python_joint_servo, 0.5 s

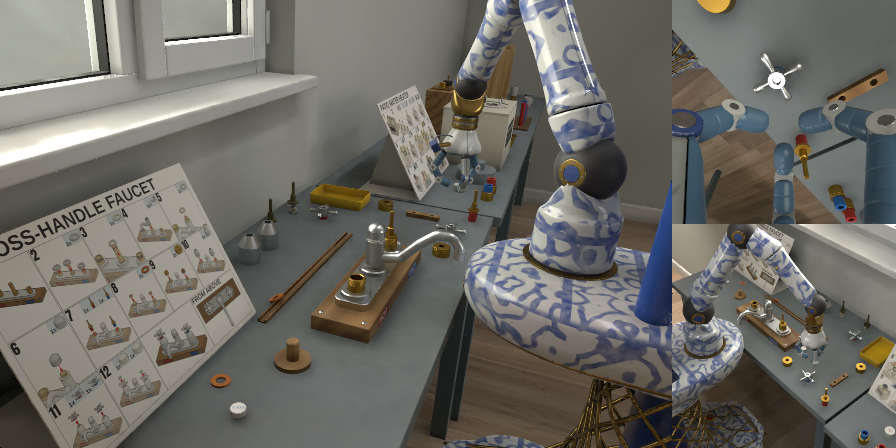R joints 32 25 -22 114 14 43 1, 324 -319 123, 0 0 -100, 45 -89 0, 28, tips 0 -22 133, 19 11 132, -19 11 133. Torso joints 477. Base. Camera 127 1008 556, 33 -86 -38, -93 -37 5
arm.servo_j([0.563, 0.444, -0.383, 1.992, 0.243, 0.746, 0.010])
arm.gripper.move(0.028)
arm.move_thumb(0.000, -0.022, 0.133)
arm.move_index(0.019, 0.011, 0.132)
arm.move_middle(-0.019, 0.011, 0.133)
torso.move(0.477)
base.move(0.000, 0.000, 0.000)

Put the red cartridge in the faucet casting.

arm.servo_j([0.762, 0.616, -0.401, 1.744, 0.306, 0.833, -0.078])
arm.move_middle(-0.019, 0.011, 0.132)
